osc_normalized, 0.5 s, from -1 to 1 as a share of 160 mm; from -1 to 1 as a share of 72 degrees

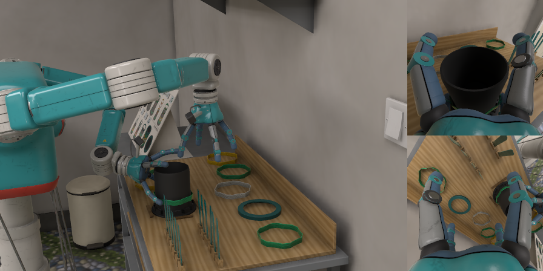R 495 -288 1057, 0 0 -100, 0 100 0, 126, tips 0 -73 123, 72 0 123, 0 72 123, -72 0 123. L 437 -120 936, 81 -57 -16, -32 -65 69, 126, tips 0 79 119, 79 0 118, 0 -86 115, -85 0 115. Base. Camera 60 -1533 1492, 31 91 -29, 94 -34 -4

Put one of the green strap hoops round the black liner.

[0.000, 0.000, 0.000, 0.000, 0.000, 0.000, -1.00, 0.000, 0.000, 0.000, 0.000, 0.000, 0.000, 0.000, 0.000, 0.000, 0.000, 0.000, 0.000, 0.001, -0.002, -0.106, 0.000, 0.000, 0.000, -1.00, 0.000, 0.000, 0.000, 0.000, 0.000, 0.000, 0.000, 0.000, 0.000, 0.000, 0.000, 0.000, 0.000, 0.000, 0.000]
